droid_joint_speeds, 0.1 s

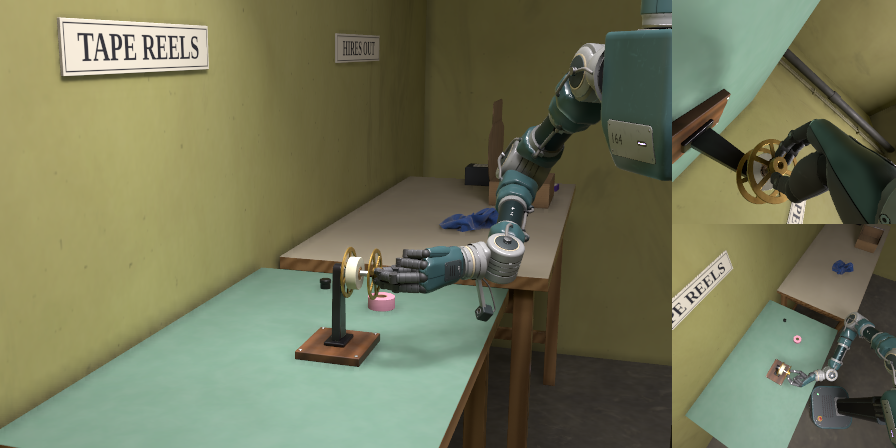R joints 5 57 -64 119 -75 -55 23, 449 -182 152, 89 -45 0, 45 89 -3, 17, tips 16 30 124, 24 63 125, 6 61 125, -10 43 56, -22 42 51. Torso joints 859. Base. Camera 762 1197 541, -16 -97 -21, -99 16 0

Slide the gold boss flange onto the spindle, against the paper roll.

[0.10, 0.03, -0.02, -0.05, 0.05, 0.04, 0.05, 0.97, 0.000, 0.000, 0.000, 0.000, 0.000, 0.000, 0.000, 0.000, 0.000, 0.000, 0.000, 0.000, 0.000, 0.000, 0.000, -0.001, 0.000, 0.000, 0.00]
